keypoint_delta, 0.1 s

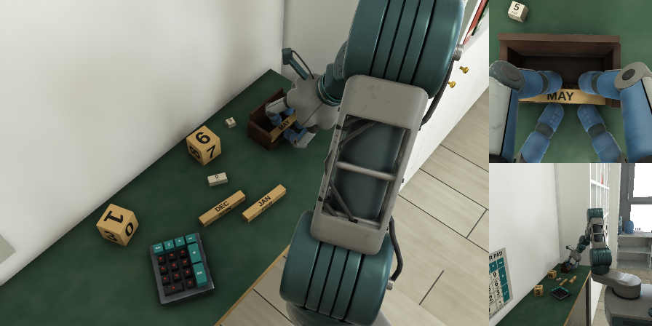R 72 731 635, -37 87 33, 93 35 12, 31, tips 0 -25 156, 25 0 157, 0 25 157, -24 0 157. Camera 765, -2 81 59, 100 3 0

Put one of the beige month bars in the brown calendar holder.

R500500500496498499504502500t500499500i502500500m500501500r499500500
